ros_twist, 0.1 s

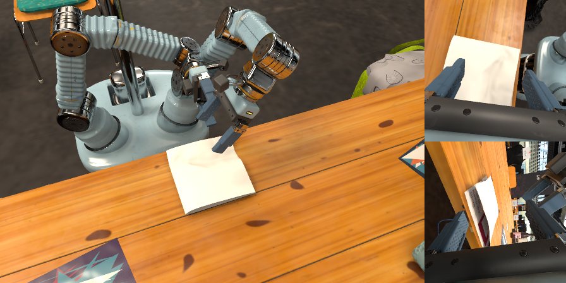R 382 168 815, 99 1 -16, 16 1 99, 94. L 502 124 881, 0 -62 -79, -100 0 0, 94. Camera 991 -56 1490, -59 22 -78, 35 94 0

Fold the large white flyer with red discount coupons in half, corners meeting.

right_twist: {linear: {x: 0.000, y: 0.000, z: 0.000}, angular: {x: 0.00, y: 0.00, z: 0.00}}
right_gripper: {position: 0.094}
left_twist: {linear: {x: 0.000, y: 0.000, z: 0.000}, angular: {x: 0.00, y: 0.00, z: 0.00}}
left_gripper: {position: 0.094}
